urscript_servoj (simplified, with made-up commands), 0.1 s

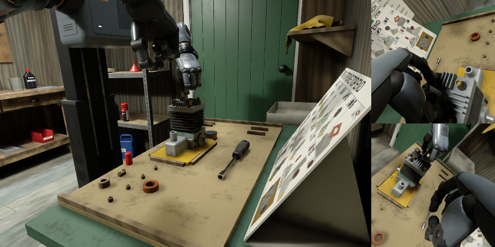R joints 32 59 -19 94 101 -90 -65, 544 -285 286, 0 0 -100, -5 100 0, 0, tips 17 35 107, 25 57 109, 6 44 75, -13 40 67. L joints 27 34 -59 122 19 -71 38, 453 -28 196, 0 1 -100, -77 63 1, 0, tips 18 -35 107, 25 -58 107, 6 -44 68, -13 -40 60. Torso joints 800. Base. Camera 848 -650 301, -53 81 -26, 84 54 -5
right: servoj([0.5526, 1.0310, -0.3238, 1.6441, 1.7549, -1.5760, -1.1336])
right: rq_move(255)
right: set_thumb([0.017, 0.035, 0.107])
right: set_index([0.025, 0.057, 0.109])
right: set_middle([0.006, 0.044, 0.075])
right: set_ring([-0.013, 0.040, 0.067])
left: servoj([0.4768, 0.6017, -1.0384, 2.1257, 0.3372, -1.2357, 0.6553])
left: rq_move(255)
left: set_thumb([0.018, -0.035, 0.107])
left: set_index([0.025, -0.058, 0.107])
left: set_middle([0.006, -0.044, 0.068])
left: set_ring([-0.013, -0.040, 0.060])
set_torso([0.800])
set_base([0.000, 0.000, 0.0000])

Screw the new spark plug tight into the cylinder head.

right: servoj([0.5550, 1.0294, -0.3253, 1.6388, 1.7545, -1.5774, -1.1360])
right: set_thumb([0.017, 0.036, 0.107])
right: set_index([0.025, 0.058, 0.109])
right: set_ring([-0.013, 0.039, 0.066])
left: servoj([0.6372, 0.7244, -1.0369, 2.0804, 0.8521, -1.0267, 0.1040])
left: set_thumb([0.019, -0.043, 0.104])
left: set_index([0.025, -0.052, 0.104])
left: set_middle([0.006, -0.044, 0.066])
left: set_ring([-0.013, -0.040, 0.058])
set_base([0.000, 0.000, 0.0002])
